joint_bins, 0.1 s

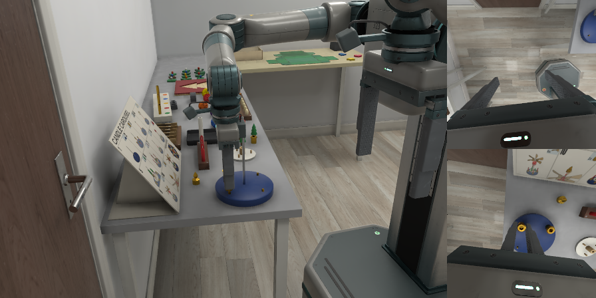R joints 89 6 -99 87 -90 81 -90, 586 75 61, 0 0 -100, -15 -99 0, 23. L joints 106 80 -84 125 105 -106 48, 414 442 260, 0 0 -100, 0 -100 0, 128. Torso joints 581. Base. Camera 766 892 541, -18 -89 -42, -97 22 -4

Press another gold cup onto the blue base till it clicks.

127 128 128 128 127 127 128 0 128 128 128 128 128 128 128 255 128 128 128 128
